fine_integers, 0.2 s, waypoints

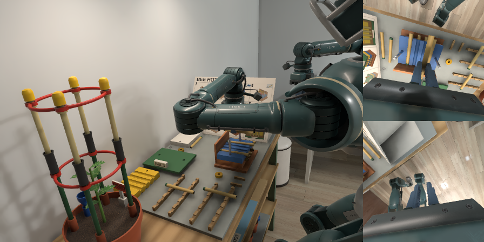R 329 -228 194, 0 1 -100, 3 -100 -1, 18. L 392 133 156, 1 0 -100, -38 93 0, 11. Base. Camera -202 807 566, 75 -54 -37, -61 -78 -11
32853,-22814,19380,-31313,-442,57,1753,39219,13324,15638,-6016,30704,33,1053,0,0,0

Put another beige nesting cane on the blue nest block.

32933,-22771,19444,-31324,-519,-99,1753,40061,13425,8438,-6245,30674,39,0,-1,-16,-2
